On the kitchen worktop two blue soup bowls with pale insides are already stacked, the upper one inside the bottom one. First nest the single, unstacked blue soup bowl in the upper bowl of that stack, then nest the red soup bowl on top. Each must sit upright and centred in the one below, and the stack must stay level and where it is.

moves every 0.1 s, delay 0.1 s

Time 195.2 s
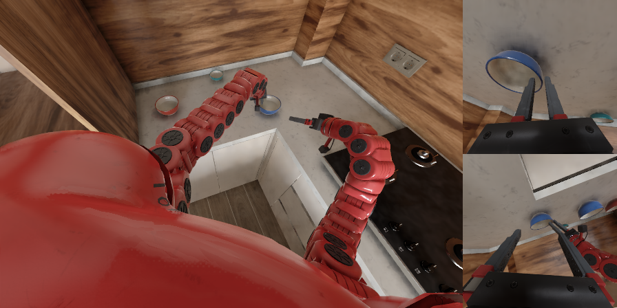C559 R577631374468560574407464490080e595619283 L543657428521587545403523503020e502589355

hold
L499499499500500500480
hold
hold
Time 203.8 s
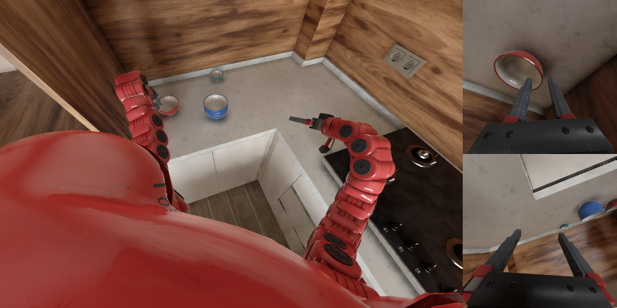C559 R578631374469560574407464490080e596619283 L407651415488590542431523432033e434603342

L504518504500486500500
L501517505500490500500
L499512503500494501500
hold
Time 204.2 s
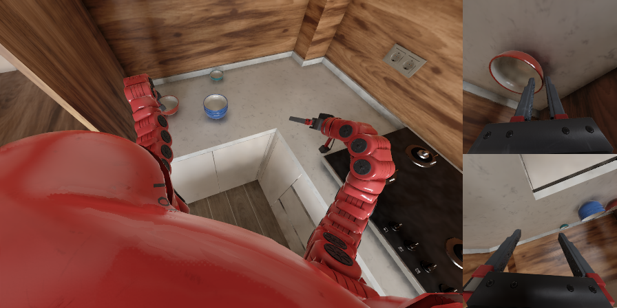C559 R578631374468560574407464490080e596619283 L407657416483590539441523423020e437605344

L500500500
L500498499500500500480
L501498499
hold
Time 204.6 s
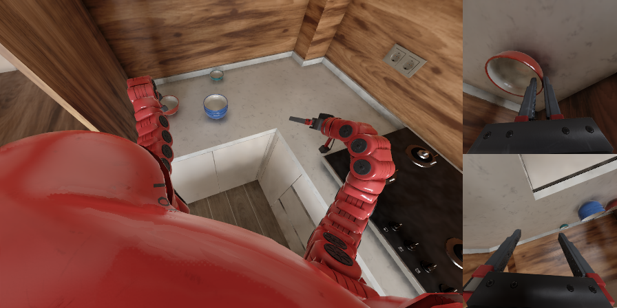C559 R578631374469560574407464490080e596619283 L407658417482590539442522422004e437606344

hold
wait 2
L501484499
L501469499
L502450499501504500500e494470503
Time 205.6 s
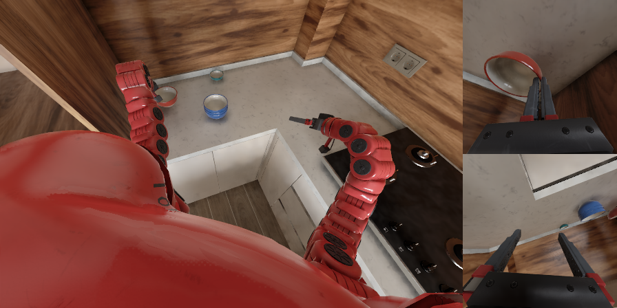C559 R578631374469560574407464490080e596619283 L410638417486590541434522429003e436592345

L560476500500523500500
L567487500500524500500e531497500
L569493499500524499500e536505503
L571498499500524499500e537507506
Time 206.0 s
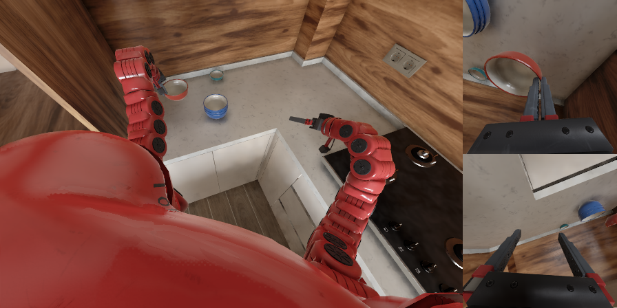C559 R578631374469560574407464490080e596619283 L429630418496590544418522448003e444588344

L570500499500523500500e538507506
L570502499500522500500e538507505
L567503499500520500500
L559503499500516500500
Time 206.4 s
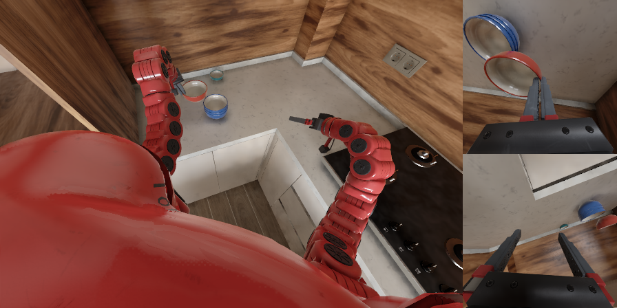C559 R578631374469560574407464490080e596619283 L451631418508590543407522470003e456591345

L550502499501512499500
L537502498501508499500e523507501
L527501497e520507502
L516500498e513505503
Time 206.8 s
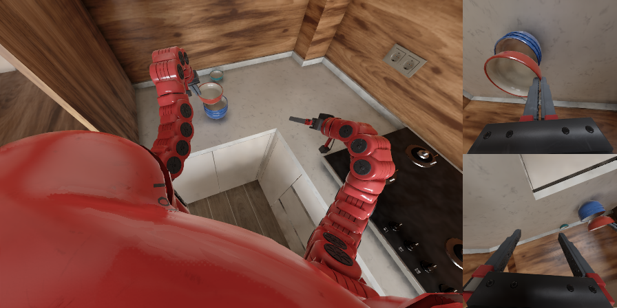C559 R578631374469560574407464490080e596619283 L468633418514590542404523484003e464592346

hold
hold
hold
L500498498
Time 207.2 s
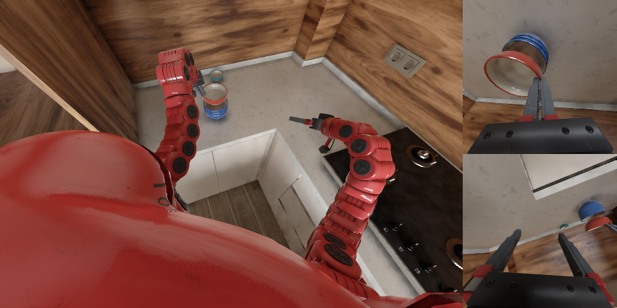C559 R578631374469560574407464490080e595619283 L470633418514590541404522484003e466593346

hold
hold
hold
L499499498
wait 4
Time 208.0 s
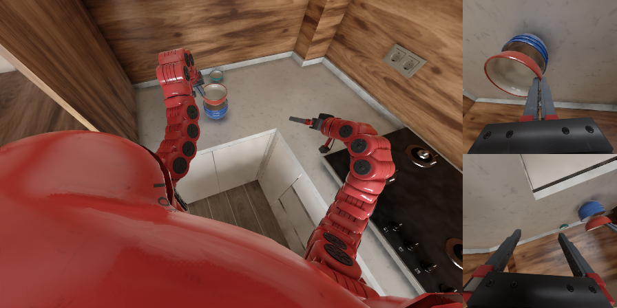C559 R578631374468560574407464490080e596619283 L470633418514590541404522484003e466593346

L500508498
L500518498
L500524498
L500523498499500500500
L500518498
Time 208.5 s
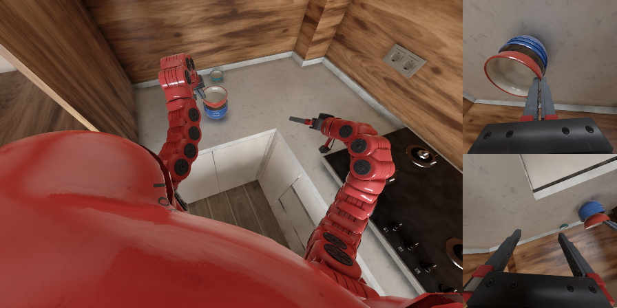C559 R578631374469560574407464490080e595619283 L469640418514590541404522484003e467598345

L500513498
L500508498
L500505498
L501502498
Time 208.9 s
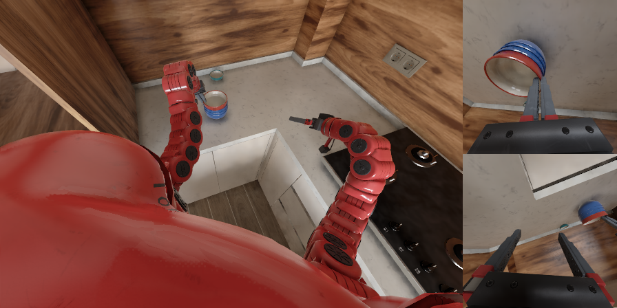C559 R578631374469560574407464490080e596619283 L469644418514590540404522484003e467600345

L500501498500500500530
hold
L500499498
hold
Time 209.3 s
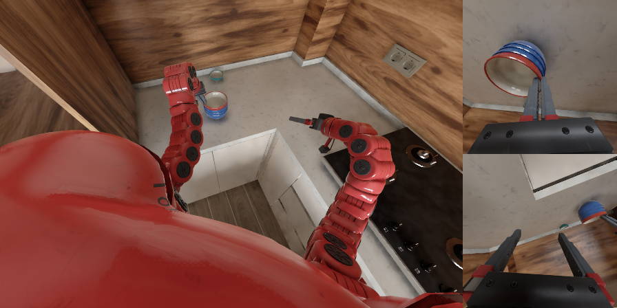C559 R578631374468560574407464490080e595619283 L469645418514590540404522484025e467601345

hold
hold
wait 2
L498486495501500500540
L497473493501500500540
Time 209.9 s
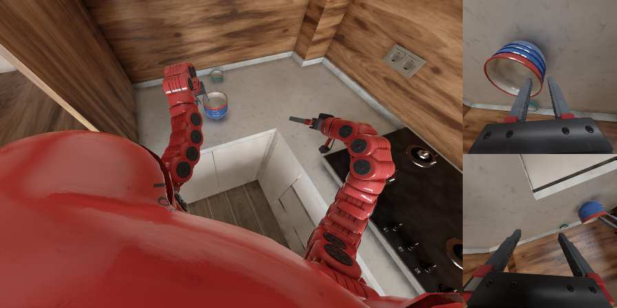C559 R578631374468560574407464490080e595619283 L469645418514590540404522484033e467600344

L496458496501500500540
L495450502500500500531
L495448508e471458514
L495451513e463453514
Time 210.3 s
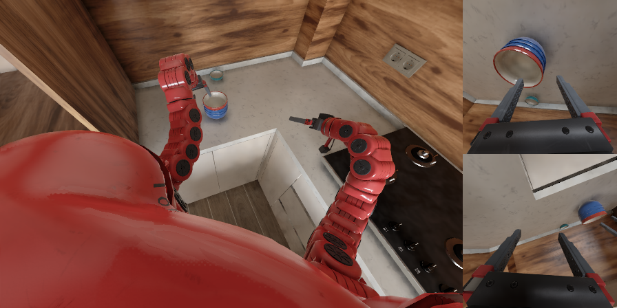C559 R578631374468559574407464490080e595619283 L468630418514590541404522484080e464591347

L496459512e465456512
L496466509e470462509
L498478505e481475505
L499488501
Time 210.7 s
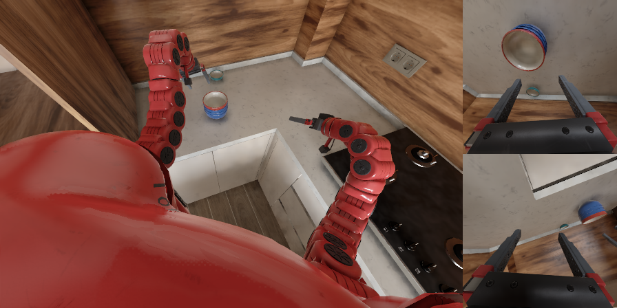C559 R578631374469560574407464490080e596619283 L467619422513590541404521484080e454578350

hold
hold
hold
hold
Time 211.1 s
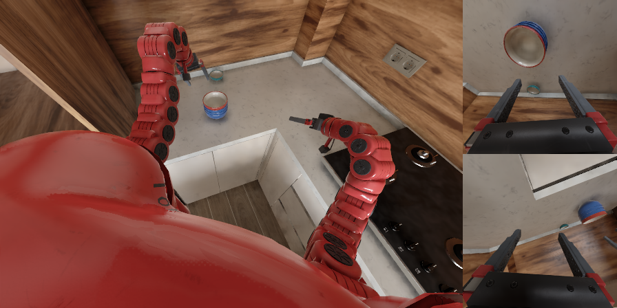C559 R578631374468560574407464490080e596619283 L467618422514590541404522484080e453577350

hold
hold
hold
hold
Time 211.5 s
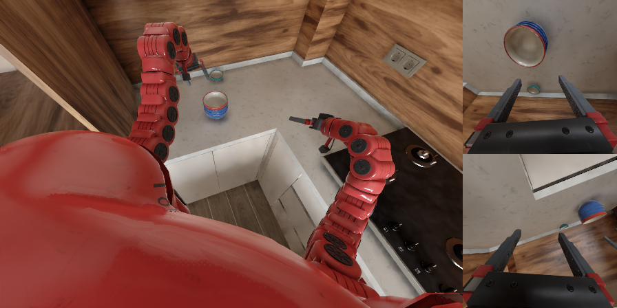C559 R578631374468560574407464490080e596619283 L467618422514590541404522484080e453577350

hold
hold
hold
hold
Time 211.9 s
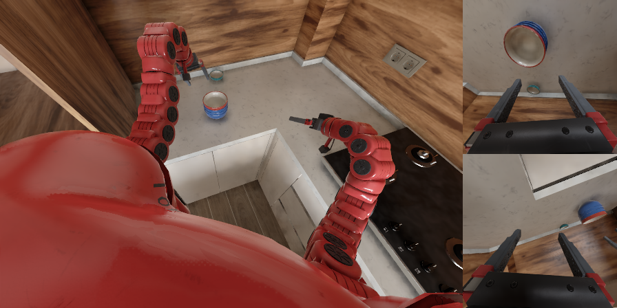C559 R578631374468560574407464490080e596619283 L467618422514590541404522484080e453577350

done
